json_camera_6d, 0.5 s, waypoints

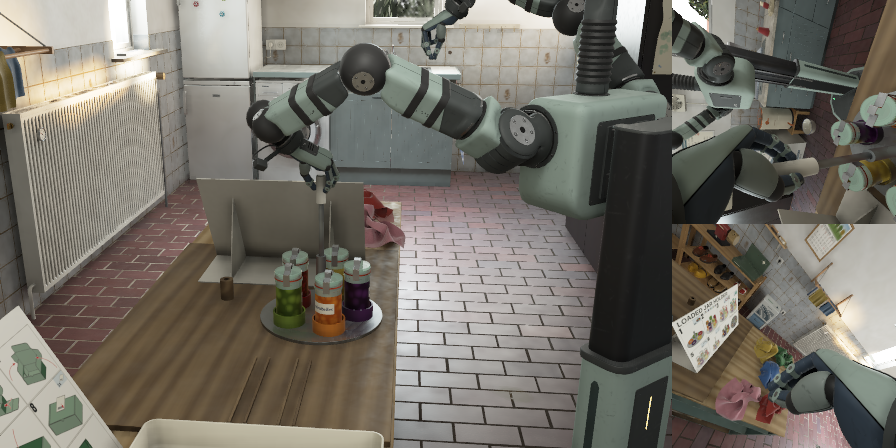R 252 -440 1833, 0 95 32, -92 -13 38, 0, tips 13 35 104, 20 42 105, 5 42 106, -8 35 51. L -33 -81 1518, 11 68 72, -98 -5 20, 14, tips 12 -25 104, 20 -51 105, 5 -53 105, -9 -36 47. Base. Camera 720, 0 -95 -31
{"right": {"position": [0.252, -0.440, 1.833], "rotation": [-0.399, 0.290, -0.870, -0.917, -0.126, 0.378], "gripper": 0.000, "thumb": [0.013, 0.035, 0.104], "index": [0.020, 0.042, 0.105], "middle": [0.005, 0.042, 0.106], "ring": [-0.008, 0.035, 0.051]}, "left": {"position": [-0.033, -0.081, 1.518], "rotation": [-0.170, 0.729, -0.663, -0.979, -0.048, 0.198], "gripper": 0.014, "thumb": [0.012, -0.025, 0.104], "index": [0.020, -0.051, 0.105], "middle": [0.005, -0.053, 0.105], "ring": [-0.009, -0.036, 0.047]}, "base": [0.000, 0.000, 0.000]}

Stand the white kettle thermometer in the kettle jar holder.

{"right": {"position": [0.251, -0.440, 1.833], "rotation": [-0.407, 0.284, -0.868, -0.913, -0.129, 0.386], "gripper": 0.000, "thumb": [0.013, 0.039, 0.103], "index": [0.019, 0.040, 0.105], "middle": [0.005, 0.040, 0.105], "ring": [-0.008, 0.035, 0.051]}, "left": {"position": [-0.034, -0.016, 1.539], "rotation": [-0.170, 0.729, -0.663, -0.979, -0.048, 0.198], "gripper": 0.000, "thumb": [0.014, -0.039, 0.099], "index": [0.018, -0.044, 0.103], "middle": [0.005, -0.046, 0.103], "ring": [-0.009, -0.036, 0.047]}, "base": [0.000, 0.000, 0.000]}
